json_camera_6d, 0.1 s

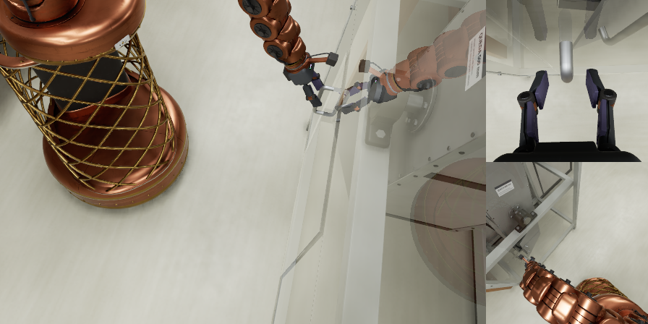R 217 -196 1043, 54 50 68, -24 87 -44, 50. Camera 1421, 4 -44 -90
{"arm": {"position": [0.217, -0.196, 1.043], "rotation": [0.808, -0.078, -0.585, -0.236, 0.865, -0.442], "gripper": 0.050}}

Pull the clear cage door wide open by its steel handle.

{"arm": {"position": [0.225, -0.191, 1.050], "rotation": [0.804, -0.082, -0.589, -0.234, 0.867, -0.440], "gripper": 0.040}}
